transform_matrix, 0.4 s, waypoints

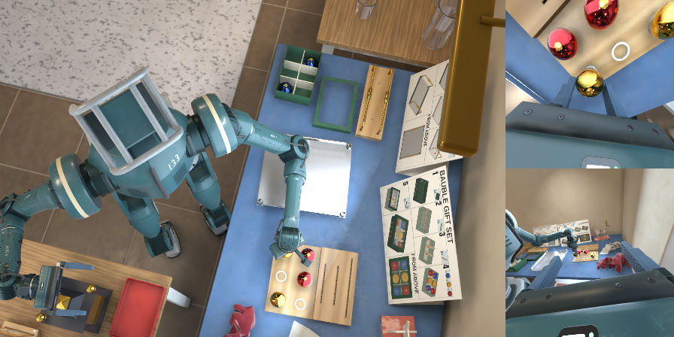R 310 -300 406, 48 88 -7, 88 -48 6, 110. L 414 282 84, 1 1 -100, 7 -100 -1, 51. Base. Camera 623 62 1802, -29 14 -95, 44 90 0
right matrix: -0.018 0.878 0.479 0.310 0.089 -0.475 0.875 -0.300 0.996 0.058 -0.070 0.406; gripper: 0.110
left matrix: 0.997 0.070 0.010 0.414 0.070 -0.998 0.007 0.282 0.010 -0.006 -1.000 0.084; gripper: 0.051
base: 0.000 0.000 0.000

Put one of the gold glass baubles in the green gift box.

left matrix: 0.985 0.171 0.008 0.389 0.171 -0.985 0.002 0.330 0.008 0.000 -1.000 0.146; gripper: 0.048
